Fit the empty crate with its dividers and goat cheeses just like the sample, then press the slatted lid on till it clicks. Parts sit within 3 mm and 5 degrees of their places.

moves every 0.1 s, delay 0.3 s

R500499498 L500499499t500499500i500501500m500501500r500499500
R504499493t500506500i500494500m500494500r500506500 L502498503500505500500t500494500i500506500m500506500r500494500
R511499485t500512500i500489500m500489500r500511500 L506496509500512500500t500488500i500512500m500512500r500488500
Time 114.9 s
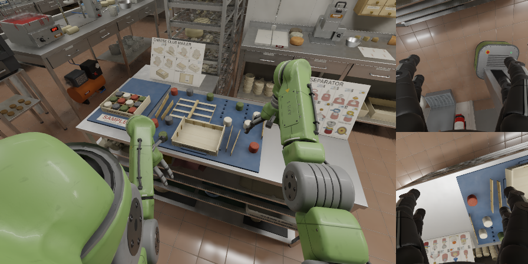C547 R568632366500600500416500555126t518426647i518574647m482574647r482426647e560587291 L458667349500600500584500446126t518574647i518426647m482426647r482574647e467627275 E533547

R522498474t500511500i500489500m500489500r500511500 L510494518500521500500t500489500i500512500m500512500r500488500
R532497464t500509499i500489499m500489499r500510499 L515492527501531500500t500491500i500511500m500511500r500489500
R538497456t500506500i500489500m500489500r500511500 L518491532501538500500t500494500i500511500m500511500r500489500
R541497451t500505500i500489500m500489500r500511500 L519491533500542500500t500495500i500511500m500511500r500489500
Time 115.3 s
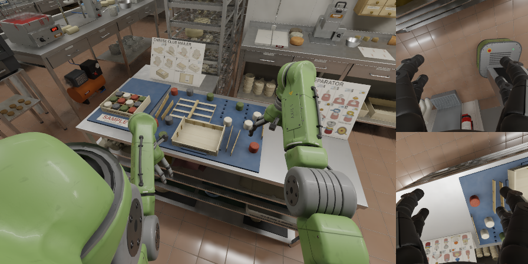C547 R573631360500600500416500555110t518437647i518563647m482563647r482437647e562591286 L460666354500600500573500432110t518563647i518437647m482437647r482563647e467626280 E533547

R542497449t500505500i500488500m500488500r500512500 L520491532500544500500t500495500i500511500m500511500r500489500
R542497449t500507500i500489500m500489500r500511500 L520491529501544500500t500493500i500511500m500511500r500489500
R541499451t500508500i500489500m500489500r500511500 L519491524501544499500t500492500i500511500m500511500r500489500
R538501455t500509500i500488500m500488500r500512500e511490468 L518492519501544499500t500491500i500512500m500512500r500488500
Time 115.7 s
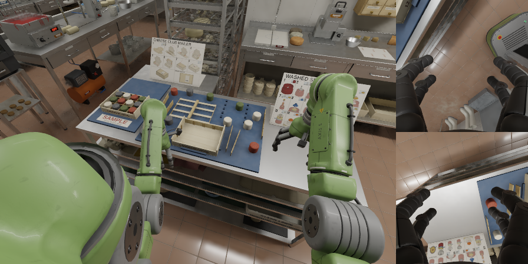C547 R589630341500600501416499555090t518444647i518550647m482550647r482450647e568595271 L468663368500600499521499402089t518555647i518450647m482450647r482550647e468624295 E533547

R531503463t500509500i500488500m500488500r500512500e508492475 L518492513501544500500t500491500i500512500m500512500r500488500
R522504473t500509500i500488500m500488500r500512500e506500485 L518492508501544500500t500491500i500512500m500512500r500488500
R513504484t500508500i500488500m500488500r500512500 L518494503500544500500t500492500i500512500m500512500r500488500
R505501494t500511500i500488500m500488500r500512500 L517494499500544500500t500489500i500513500m500513500r500487500
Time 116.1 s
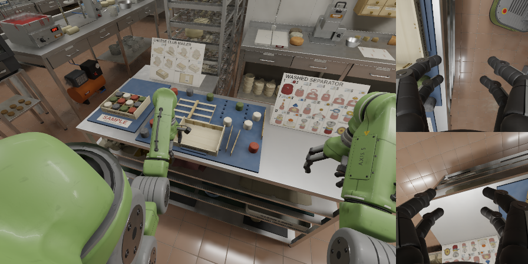C547 R604631324500600501416499555068t518454647i518538647m482538647r482462647e572595259 L475661377500600499464499407068t518546647i518462647m482462647r482538647e470624304 E533547

Rt500512500i500487500m500487500r500513500 L517495493500544499500t500488500i500513500m500513500r500487500
Rt500512500i500493500m500493500r500511500 L516496488500544499500t500488500i500507500m500507500r500494500
R500499498t500512500i500494500m500494500r500506500 L516496483501544500500t500487500i500506500m500506500r500494500
Rt500513500i500496500m500496500r500504500 L516496479500544500500t500487500
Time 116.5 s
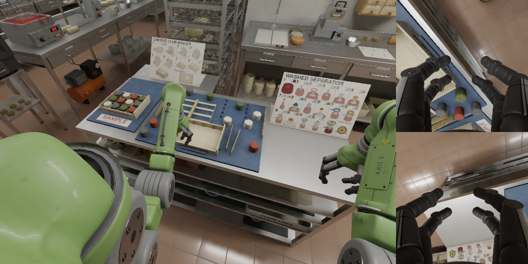C547 R608631319500600500416500555038t518468647i518522647m482522647r482478647e573593255 L483657378500600499410500457037t518532647i518478647m482478647r482522647e473622306 E533547

Rt500502499i500494498m500494498r500506498 L515498477500542500500t500497499i500508498m500508498r500492498
Rt500507497i500486495m500486495r500513495 L514500477500540500500t500493496i500515494m500515494r500485494
Rt500502500i500499500m500499500r500501500 L511501481500532500500t500497499i500503499m500503499r500497499
Rt500507499i500494498m500494498r500505498 L507501486499523500500t500492498i500505498m500505498r500495498
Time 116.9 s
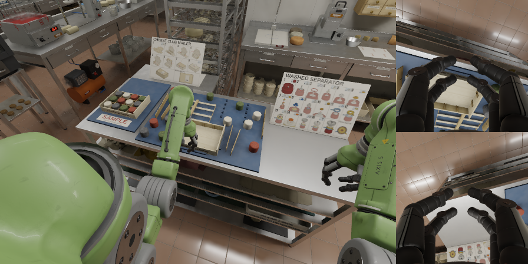C547 R608631319500600500416500555018t518481647i518515647m482515647r482485647e573593255 L490656370500600500402500520017t518518647i518485647m482485647r482515647e475621299 E533547

Rt500511497i500489495m500489495r500511495 L503501491499513500500t500490497i500508496m500509496r500491496
Rt500499500i500504501m500504501r500495501 L501500496t500501501i500493502m500494502r500506502
Rt500497502i500509503m500508503 L500500499500501500500t500505503
Rr500492503 Lm500492503r500508503
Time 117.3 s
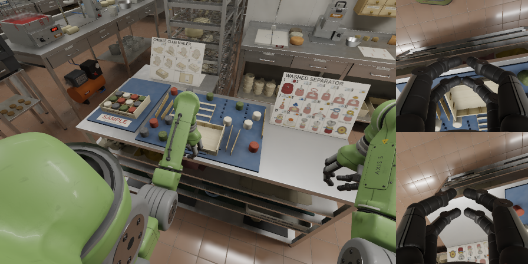C547 R608631319500600500416500555002t518488645i518506643m482507644r482493644e573593255 L494656364500600500416500554000t518510644i518494643m482494643r482507643e475621294 E533547

Ri500505502
hold
hold
R499499497 L499498498
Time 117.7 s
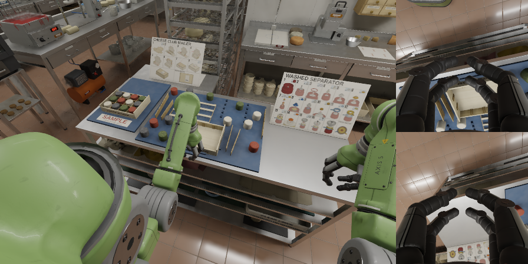C547 R608631319500600500416500555013t518485647i518515647m482514646r482486646e573593255 L494656364500600500416500555014t518515647i518485646m482486646r482515646e475622294 E533547

hold
L500499498
hold
hold
L500500499
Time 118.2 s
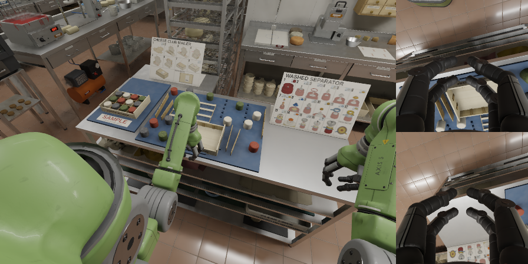C547 R608631319500600500416500555014t518485647i518515647m482514646r482486646e573593255 L494656364500600500416500555014t518515647i518485646m482486647r482515647e475621294 E533547

R500505499e501506501 L500505499e500504501
R500513498e501514501 L499513498e500512500
R500520498e501521501 L499520498e500520500
R500522499e501523501 L500522499e500523501
R500520499e501520501 L500519499e501521502
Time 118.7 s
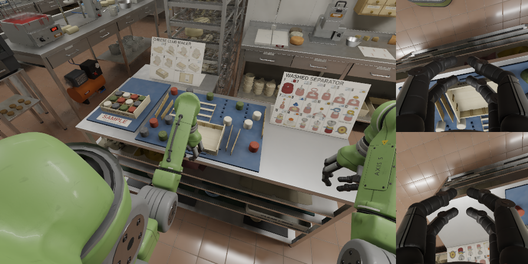C547 R608631319500600500416500555014t518485647i518515647m482514646r482486646e573594255 L494657364500600500416500555014t518515647i518485646m482486647r482515647e475622294 E533547

R499513499e501514501 L500513499e500514502
hold
hold
hold
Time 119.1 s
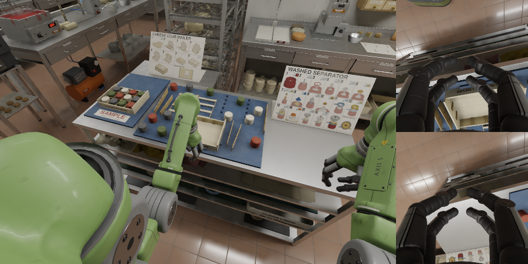C547 R608631319500600500416500555014t518485647i518515647m482514646r482486646e573594255 L494657363500600500416500555014t518515647i518485646m482486647r482515647e475621294 E533547

hold
hold
B501501500
R500500499 B505504503
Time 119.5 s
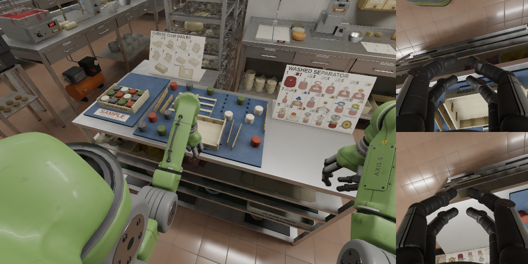C547 R608631319500600500416500555014t518485647i518515647m482514646r482486646e573594255 L494657364500600500416500555014t518515647i518485646m482486647r482515647e475621294 E533547

B512510506
B520517510
B528524514
B534530518
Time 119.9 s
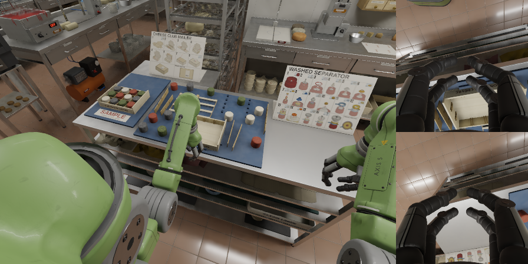C547 R608631320500600500416500555014t518485647i518515647m482514646r482486646e573594257 L494656364500600500416499555014t518515647i518485646m482486647r482515647e475622296 E533547

B539534521
B544538523
B548541524
B550544525
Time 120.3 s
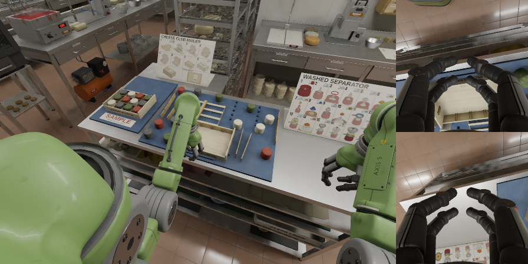C547 R608631320500600500416500555014t518485647i518515647m482514646r482486646e573594256 L494657364500600500416500555014t518515647i518485646m482486647r482515647e475622295 E533547

B551545527
B551545527
B550544527
B548543525
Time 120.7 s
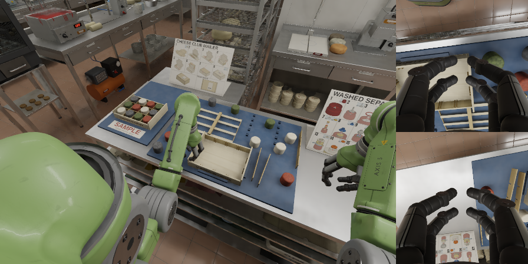C547 R608631319500600500416500555014t518485647i518515647m482514646r482486646e573594255 L494657364500600500416500555014t518515647i518485646m482486647r482515647e475622294 E533547

B545540524
B541536521
B536530519
B530525515
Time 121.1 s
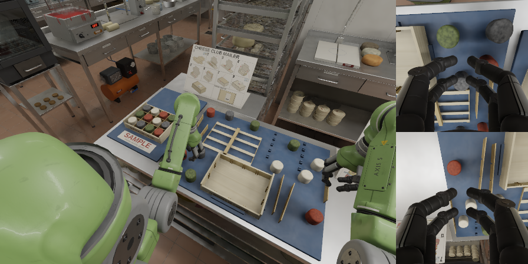C547 R608631318500600500416500555014t518485647i518515647m482514646r482486646e573594254 L494657363500600500416500555014t518515647i518485646m482486647r482515647e475621293 E533547

B523520512
B515514508
B508506504
hold
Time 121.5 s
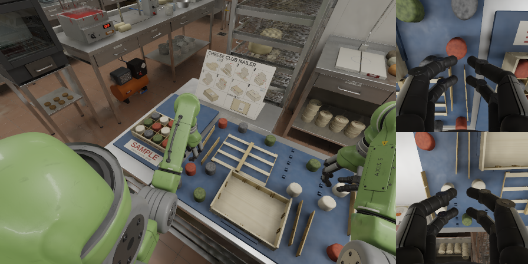C547 R608631318500600499416500555014t518485647i518515647m482514646r482486646e573594253 L494657362500600500416500555014t518515647i518485646m482486647r482515647e475621292 E533547

hold
hold
hold
hold
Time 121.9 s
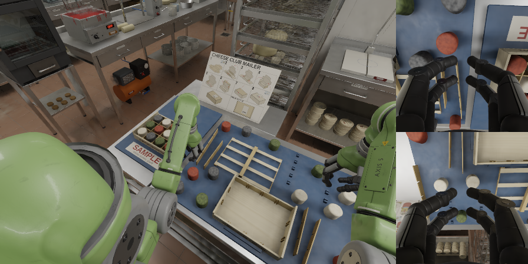C547 R608631318500600500416500555014t518485647i518515647m482514646r482486646e573594254 L494657363500600500416500555014t518515647i518485646m482486647r482515647e475621293 E533547

hold
hold
hold
hold
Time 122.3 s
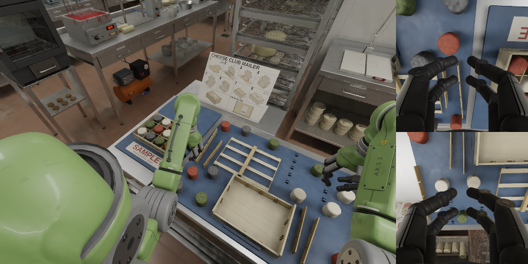C547 R608631319500600500416500555014t518485647i518515647m482514646r482486646e573594255 L494657364500600500416500555014t518515647i518485646m482486647r482515647e475622294 E533547

hold
E490504
E466515
E439527
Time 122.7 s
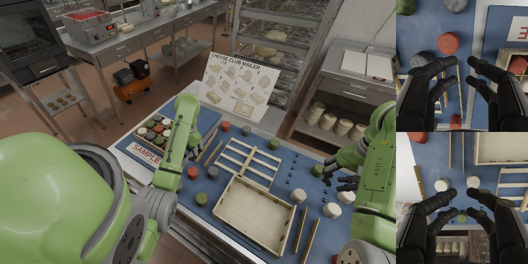C547 R608631319500600500416500555014t518485647i518515647m482514646r482486646e573594255 L494657364500600500416500555014t518515647i518485646m482486647r482515647e475622294 E533547

E423534
E428532
E452521
hold
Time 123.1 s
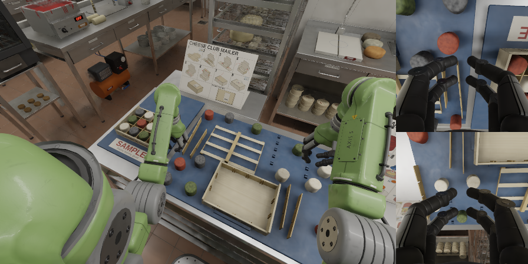C552 R588630339500600500407500537014t518485647i518515647m482514646r482486646e567592269 L467655360500600500407500537014t518515647i518485646m482486647r482515647e463620288 E522552

hold
hold
hold
hold
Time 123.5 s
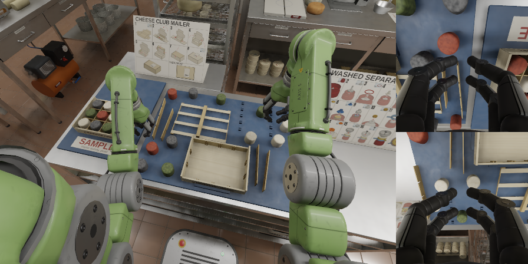C556 R569628353500600500402500521014t518485647i518515647m482514646r482486646e560591280 L447654353500600500402500521014t518515647i518485646m482486647r482515647e454618282 E512556

hold
R509502499 L503499510500499500500
R520505500 L506500523500498500500e500494523
R533511501 L510501540500497500500e501486535
R543516502 L513503552501497500500e503482544
R550521502 L514506557501497500500
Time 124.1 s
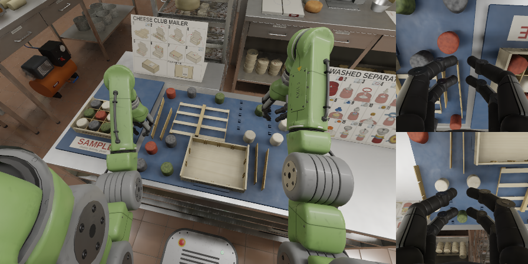C556 R572629353500600500402500521014t518485647i518515647m482514646r482486646e562592281 L447654357500600500402500520014t518515647i518485646m482486647r482515647e454617286 E512556

R551526501 L514510553501496500500
R549532500501501500500 L510512540502497500500
R544537500 L506512524
R536539499 L503507510502499500500
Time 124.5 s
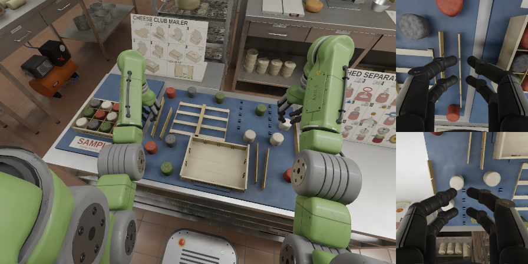C556 R587635354500600499402500521014t518485647i518515647m482514646r482486646e568594283 L451655375500600498401500516014t518515647i518485646m482485647r482515647e455611301 E512556

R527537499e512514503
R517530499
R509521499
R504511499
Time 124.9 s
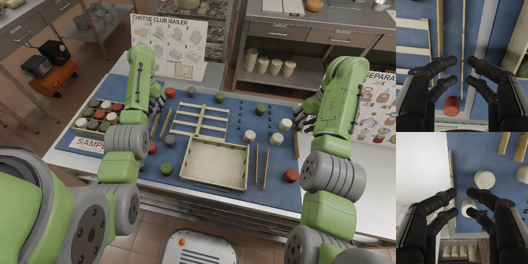C556 R608652354499600500402499521014t518485647i518515647m482514646r482486646e577604285 L454660387500600499401500512014t518515647i518485646m482485647r482515647e455609311 E512556

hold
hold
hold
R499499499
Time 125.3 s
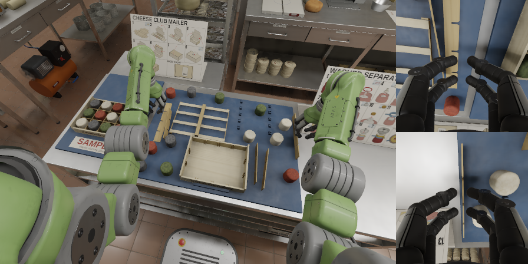C556 R612660355499600500402499521014t518485647i518515647m482514646r482486646e579606285 L454660388500600500401500512014t518515647i518485646m482485647r482515647e456609311 E512556

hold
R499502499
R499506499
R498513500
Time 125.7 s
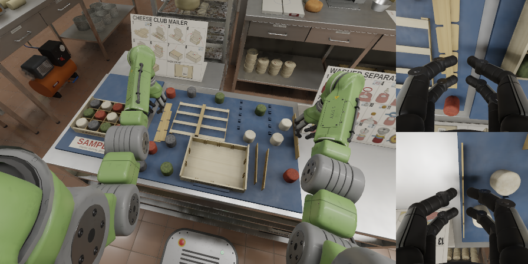C556 R612660355500600500402500521014t518485647i518515647m482514646r482486646e579606285 L454660388500600500401500512014t518515647i518485646m482485647r482515647e456609311 E512556

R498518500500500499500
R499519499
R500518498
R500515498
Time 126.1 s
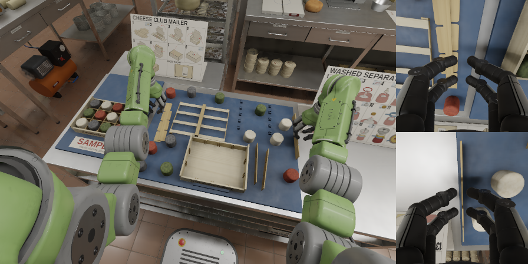C556 R611666355500600500402500521014t518485647i518515647m482514646r482486646e578609285 L454660388500600500401500512014t518515647i518485646m482485647r482515647e456609311 E512556

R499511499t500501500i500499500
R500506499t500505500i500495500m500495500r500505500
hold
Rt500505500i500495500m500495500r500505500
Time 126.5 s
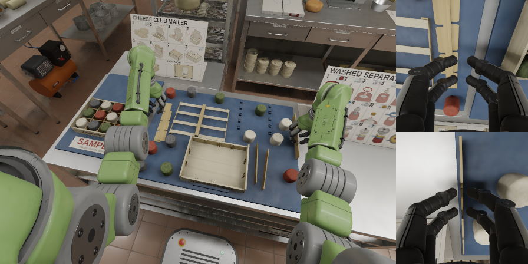C556 R611673355500600500402500521013t518485647i518515647m482514646r482486646e578612285 L454660388500600500401500512014t518515647i518485646m482485647r482515647e456609311 E512556

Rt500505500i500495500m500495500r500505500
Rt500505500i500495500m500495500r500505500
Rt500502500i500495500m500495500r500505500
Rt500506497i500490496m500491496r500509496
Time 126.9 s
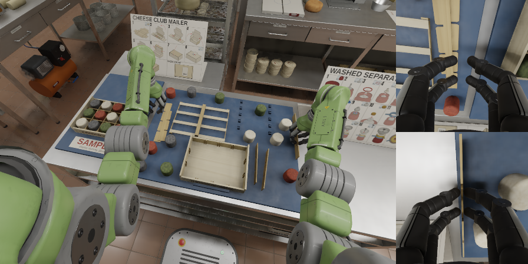C556 R611673355500600500402500521002t518492647i518509647m482509647r482491647e578612285 L454660388500600500401500512014t518515647i518485646m482485647r482515647e456609311 E512556

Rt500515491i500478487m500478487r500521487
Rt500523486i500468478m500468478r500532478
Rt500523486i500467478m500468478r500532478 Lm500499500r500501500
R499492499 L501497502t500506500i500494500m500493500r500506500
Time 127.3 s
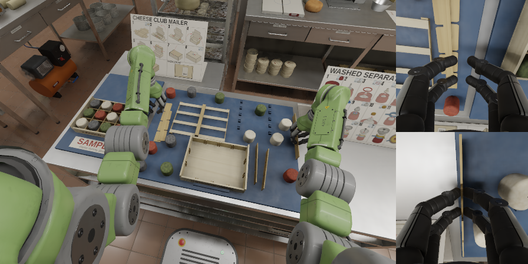C556 R611673355500600500402500521000t518493646i518507647m482507647r482493647e578612285 L454660388500600500401500512014t518515647i518485646m482485647r482515647e456609311 E512556

R499483499m500469479r500531479 L504493507t500512500i500488500m500488500r500512500
R498470498 L508488516500501500500t500513500i500487500m500487500r500513500
R495458497 L512484524r500510500
R479460494499494500500 L515484529501501500500m500495500
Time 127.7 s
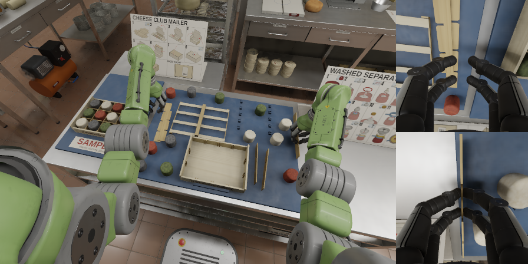C556 R611671355500600500402500522000t518494646i518507646m482506646r482494646e578612285 L455660389500600500401500512020t518518647i518482646m482482647r482518647e456609311 E512556

R458474489499483500500 L516488530
R443486484498473500500 L513493526501501500500
R438492482498467500500 L509498518501501500500
R438495482498465501500 L505500509
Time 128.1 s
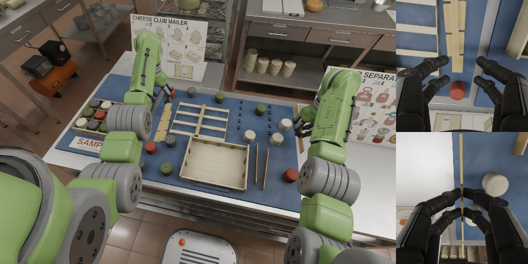C556 R602655353501600500401501510000t518494646i518507646m482506646r482494646e573607281 L461654401500600499401500514042t518529647i518471646m482471647r482529647e458597324 E512556

R438497483498464501500
R439499483498464500500
R439501482498464500500
R438502482498464500500
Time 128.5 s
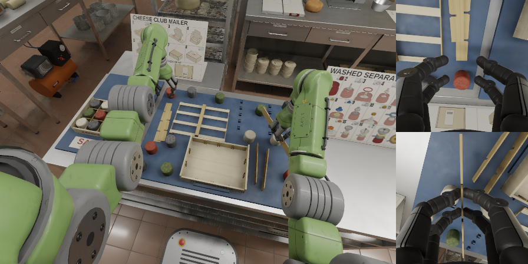C556 R576653346502600499408501461000t518494646i518507646m482506646r482494646e561607272 L464653407500600500401500515042t518529647i518471646m482471647r482530647e461591329 E512556

R438502483498464500500
R442503484499465500500
R447505485499468500500
R457505487499474500500
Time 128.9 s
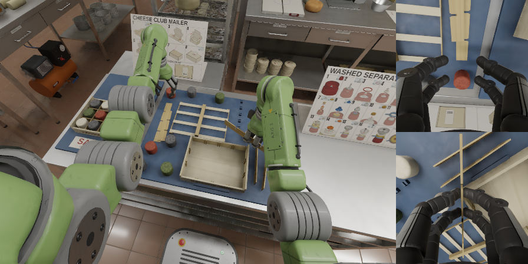C556 R550653339504600498440501420000t518494646i518507646m482506646r482494646e552607264 L464653407500600500401500515042t518529647i518471646m482471647r482530647e460591330 E512556

R470504490500482500500
R483502494500490500500
R494501497
R500500499500499501500
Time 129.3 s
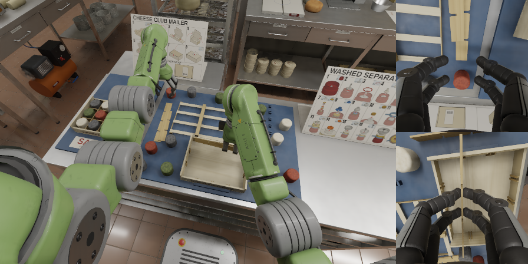C556 R532655334506600499475501403000t518494646i518507646m482506646r482494646e547607260 L464653407500600500401500515042t518529647i518471646m482471647r482530647e461592330 E512556

hold
hold
R501502498499500500500
R500505499498500500500
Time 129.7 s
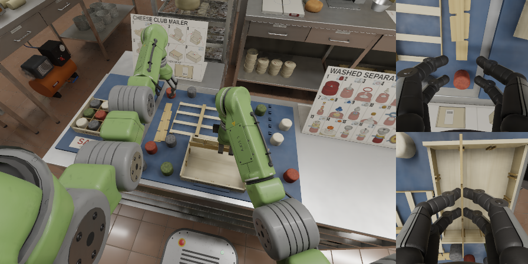C556 R530656334505600499479500402000t518494646i518507646m482506646r482494646e546607260 L464653407500600500401500515042t518529647i518471646m482471647r482530647e461592329 E512556

R500507499498500500500e498506507 Le500498501
R500508499e499509505 Le500497501
R499506499
R497503500
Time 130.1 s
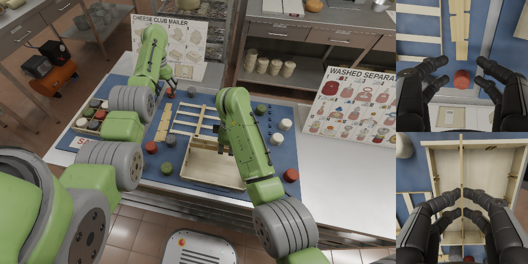C556 R530658334505600497479498402000t518494646i518507646m482506646r482494646e546608262 L464653407500600500401500515042t518529647i518471646m482471647r482530647e461591330 E512556

R497502499501500501500
R499503498501500502500
R501505498500500503500
R501506499500500503500
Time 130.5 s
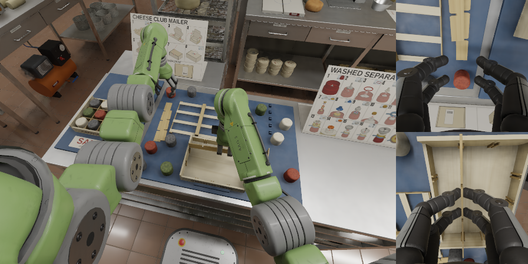C556 R529659334505600497479498402000t518494646i518507646m482506646r482494646e546610262 L464652407500600500401500515042t518529647i518471646m482471647r482530647e461590329 E512556

R502506499
R502506498
R502507498
R502507499
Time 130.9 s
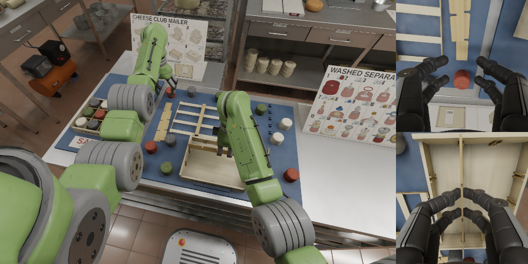C556 R529662334501600497479498402000t518494646i518507646m482506646r482494646e546612261 L464652407500600500401500515042t518529647i518471646m482471647r482530647e460590329 E512556

R501509499
R501511499501500501500
R501512499
R501512498
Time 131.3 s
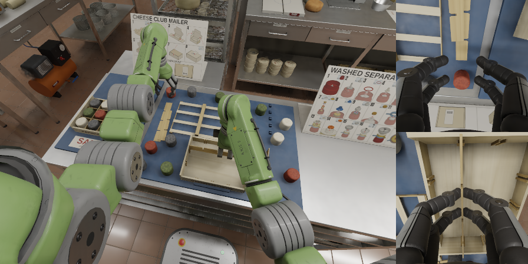C556 R529665334502600497479498402000t518494646i518507646m482506646r482494646e547614261 L464652407500600500401500515042t518529647i518471646m482471647r482530647e461590329 E512556

R501510499
R501508499
R501504499
Ri500467478r500530481
